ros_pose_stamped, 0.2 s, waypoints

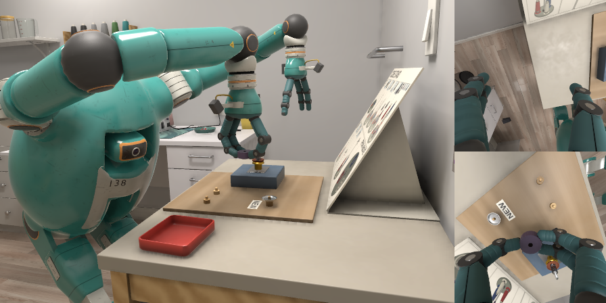R 501 11 91, 0 1 -100, -97 23 0, 21, tips 0 -21 129, 12 18 131, -12 18 130. L 444 393 161, 0 0 -100, 0 -100 0, 126, tips 0 75 145, 12 -74 147, -12 -74 147. Camera 918 -644 266, -57 80 -20, 82 57 -4
right_pose: {position: {x: 0.5013, y: 0.0111, z: 0.0913}, orientation: {x: -0.622, y: 0.783, z: 0.004, w: 0.006}}
right_gripper: {position: 0.0214}
right_thumb: {thumb_x: 0.0000, thumb_y: -0.0208, thumb_z: 0.1294}
right_index: {index_x: 0.0115, index_y: 0.0178, index_z: 0.1308}
right_middle: {middle_x: -0.0115, middle_y: 0.0176, middle_z: 0.1304}
left_pose: {position: {x: 0.4441, y: 0.3926, z: 0.1608}, orientation: {x: 1.000, y: 0.000, z: 0.000, w: 0.001}}
left_gripper: {position: 0.1261}
left_thumb: {thumb_x: 0.0000, thumb_y: 0.0751, thumb_z: 0.1454}
left_index: {index_x: 0.0115, index_y: -0.0741, index_z: 0.1465}
left_middle: {middle_x: -0.0115, middle_y: -0.0741, middle_z: 0.1465}

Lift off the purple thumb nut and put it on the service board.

right_pose: {position: {x: 0.5090, y: -0.0200, z: 0.0604}, orientation: {x: -0.411, y: 0.912, z: 0.004, w: 0.002}}
right_gripper: {position: 0.0068}
right_thumb: {thumb_x: 0.0000, thumb_y: -0.0151, thumb_z: 0.1269}
right_index: {index_x: 0.0115, index_y: 0.0129, index_z: 0.1285}
right_middle: {middle_x: -0.0115, middle_y: 0.0122, middle_z: 0.1281}
left_pose: {position: {x: 0.4440, y: 0.3928, z: 0.1605}, orientation: {x: 1.000, y: 0.000, z: 0.000, w: 0.000}}
